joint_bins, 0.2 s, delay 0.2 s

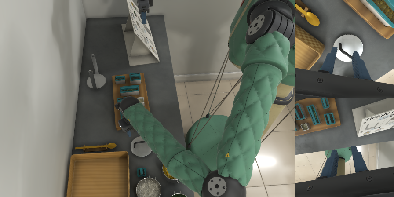R joints 108 32 -111 123 -84 73 -115, 601 -25 1201, 0 0 -100, 37 -93 0, 30. L joints 26 75 -55 121 64 -74 0, 535 452 924, 0 -1 -100, -69 -72 0, 34. Torso joints 878. Base. Camera 317 1024 2017, 14 -57 -81, -97 -24 -1

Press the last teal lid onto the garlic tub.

128 128 128 128 128 128 128 69 121 143 124 125 133 146 91 78 128 128 128 128
